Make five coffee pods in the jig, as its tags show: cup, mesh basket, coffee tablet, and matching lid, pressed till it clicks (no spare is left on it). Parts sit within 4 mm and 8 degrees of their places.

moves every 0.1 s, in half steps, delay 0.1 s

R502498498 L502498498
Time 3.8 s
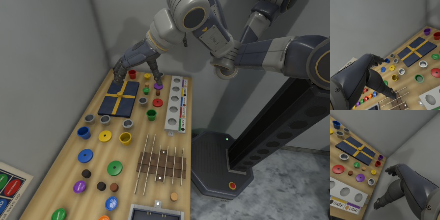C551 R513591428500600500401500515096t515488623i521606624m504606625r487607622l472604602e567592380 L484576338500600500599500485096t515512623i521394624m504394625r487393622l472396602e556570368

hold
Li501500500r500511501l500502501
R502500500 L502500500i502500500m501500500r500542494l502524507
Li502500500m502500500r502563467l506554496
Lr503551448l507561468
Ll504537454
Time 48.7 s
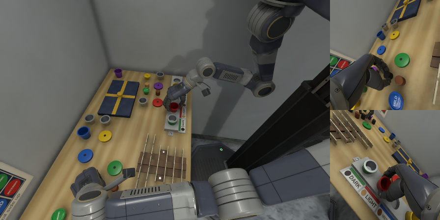C551 R516641367498600500403498477037t516521625i524572625m506573626r490542558l479541552e616613382 L450643278499600501568502427020t515473624i524438626m506437625r490460565l478461559e543594265

Rt500497500i500504500m500504500 Lt501494499i500496499m500499499r500500497l501500497
Rt500496500i500505500m500504500 Lt500495499i500501500m500502499r500500497
Rt500495500m500504500r500498503l500499503 Lm500504499r500500497l501499498
Rr500497504 Ll500499498
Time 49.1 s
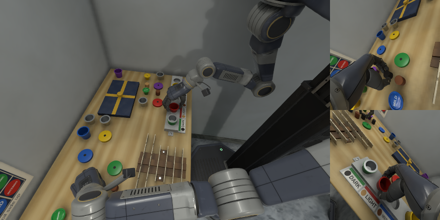C551 R516641367498600500403498477046t515516625i524578625m507578626r490542558l479541553e616613382 L450643278499600501568502427020t516470624i524435625m507435625r490460562l479461556e543594264

Rt500498500m500501500r500499506 Lr500499498
Rl500500502 Lt500496499r500499498l500499498
Rr500501503 Lt500495499
Rr500500502l500500502
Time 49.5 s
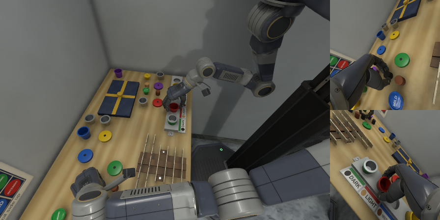C551 R516641367498600500403498477049t515514625i524578625m507579626r490541564l478540556e616613382 L450643278499600501568502427019t516470624i524435625m507436625r490459560l479459554e543594264

Rr500500502 Li500502499
Rl500500502 Lr499499499
hold
R502496500t500498500i500503500m499503500 L502494500i499502500l500500499
R502476500 L502474500t500494499
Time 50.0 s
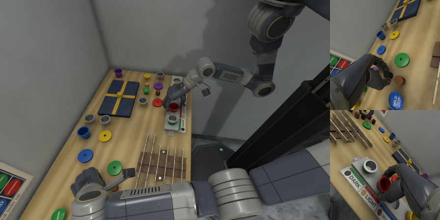C551 R516641367498600500403498477049t515514625i524578625m507579626r490541566l478540558e616613382 L450643278499600501568502427019t516470624i524436625m507436625r490458559l479459554e543594264

R498452504t500497500i500503500m500503500l501499501 L504448501r500500499
R484434514500504500500i500502500 L507422507
R468428528500508500500 L518412518i500503499
R448450546500512500500 L539434543
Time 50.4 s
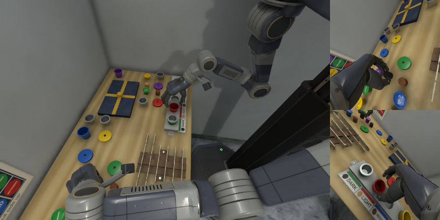C551 R515632368498600500402498479055t515512625i524582625m506582626r490541566l479539559e609615381 L451632279498600501569502427019t516470624i523435625m507436625r490458558l478459553e543594264

R430480561500514500500 L562468566
R421496568500514500500 L573490578
R421500568500514500500 L574498580
R423498567500514500500 L574500580
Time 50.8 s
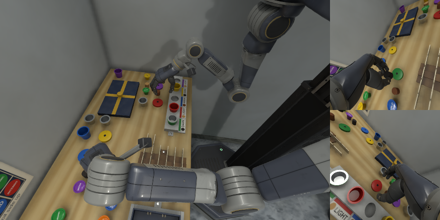C551 R497625382498600500401498490056t515511625i524582625m507582626r490541566l479539559e582620377 L465623294498600501569502427019t515470624i524436625m507436625r490458558l478459553e553604270

R423498567502514500500 L575500578
R421500566502514502500 L575500578
R421500566500516502500 L575500578
R421498566502516502500 L575498578
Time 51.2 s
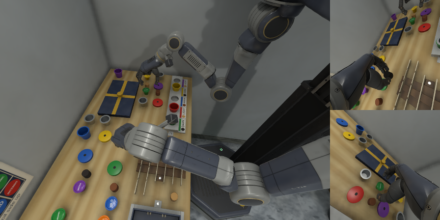C551 R482625395499600500400499499056t515511625i524582625m507582626r490541566l479539559e568618378 L479623309498600501569502427019t515470624i524436625m507436625r490458558l478459553e561610274

R421498566502514502500 L572498580
R421498566502514500500 L573500578
R421498564502516500500 L575500578
R421498564502516502500 L575502578
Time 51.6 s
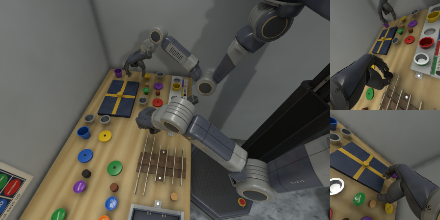C551 R464625410499600500401499510056t515511625i524582625m507582626r490541566l479539559e550612381 L495623327498600501568502427019t515470624i524436625m507436625r490458558l478459553e570614278

R423500567502516502500 L573504576
R423504567502516502500 L566506567
R423510563502514502500 L553510555
R432516556502512502500 L530506530
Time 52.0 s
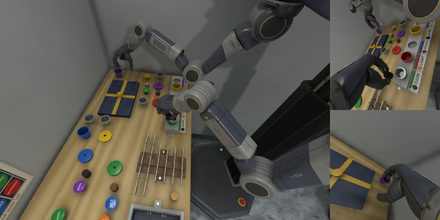C551 R446626425499600500402499522056t515511625i524582625m507582626r490541566l479539559e536601388 L510624344499600501569502427019t515470624i524436625m507436625r490458558l478459553e575616280

R446520543502510502500 L511502507
R469514522502508502500
R491504505 Lt501493498r500499499
R502498498
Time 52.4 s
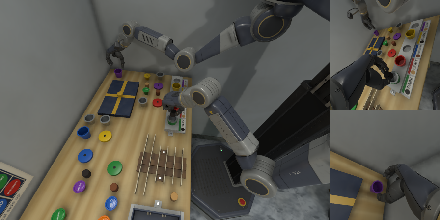C551 R433629435499600500404499529056t515511625i524582625m507582626r490541566l479539559e527591394 L514625348499600501568501427019t515470624i524436625m507436625r490458558l478459553e577616281

L502498498
hold
hold
hold
hold
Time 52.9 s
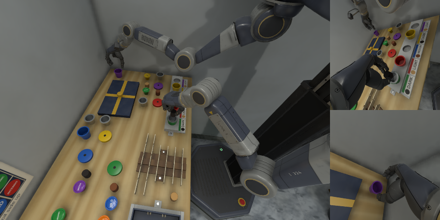C551 R433629435499600500404499529056t515511625i524582625m507582626r490541566l479539559e527591394 L514625348499600501568502427019t516469624i524436625m507436625r490457557l478459553e576616281

L502498496
R502496496
hold
hold
hold
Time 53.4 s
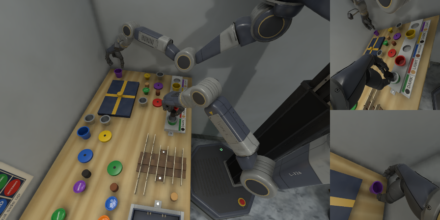C551 R433629435498600500404498529056t515511625i524582625m507582626r490541566l479539559e528591394 L514625348499600501568502427019t516469624i524436625m507436625r490457557l478459553e577616281

R502514498 L502514498
R502534498 L502526498
R502548498 L501530496
R502550500t500504500i500496500m500495500 L502528498
